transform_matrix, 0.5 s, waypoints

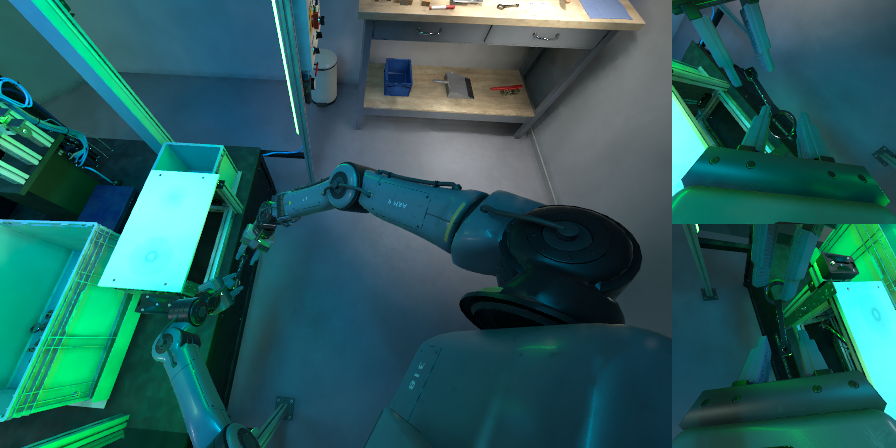R 599 -83 49, 18 72 -67, 81 28 51, 40. L 569 3 49, 17 -53 -83, -82 39 -41, 39. Base. Camera 194 -50 895, 24 -34 -91, -82 -57 0
right matrix: -0.558 0.811 0.175 0.599 0.632 0.279 0.723 -0.083 0.537 0.514 -0.668 0.049; gripper: 0.040
left matrix: -0.546 -0.821 0.167 0.569 -0.754 0.394 -0.525 0.003 0.365 -0.413 -0.834 0.049; gripper: 0.039
base: 0.000 0.000 0.000

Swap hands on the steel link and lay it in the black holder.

right matrix: -0.556 0.811 0.180 0.593 0.638 0.278 0.718 -0.110 0.532 0.514 -0.672 0.073
left matrix: -0.512 -0.838 0.188 0.574 -0.772 0.353 -0.528 0.006 0.376 -0.416 -0.828 0.049; gripper: 0.029
